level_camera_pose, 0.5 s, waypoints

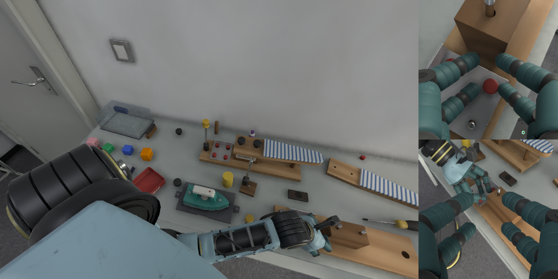R 442 417 29, -51 53 68, 80 0 60, 26, tips 19 -21 131, 19 21 131, -19 22 131, -19 -22 131. L 325 612 150, 65 75 14, 21 0 -98, 14, tips 18 14 129, 19 -16 131, -19 -17 131, -19 19 131. Base. Head 43 49. Camera 1471, 0 75 66, 100 0 0
R610604257449553568580500560026t500500500i500500500m500500500r500500500 L581653288565575514521500402014t500500500i500500500m500500500r500500500 B500500500 E500500

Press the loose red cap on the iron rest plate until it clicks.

R611604257449553568580500560027m500500499r500500499 L581651287565574514521500402018t500504502i500501500m500502500r500499500 E499500
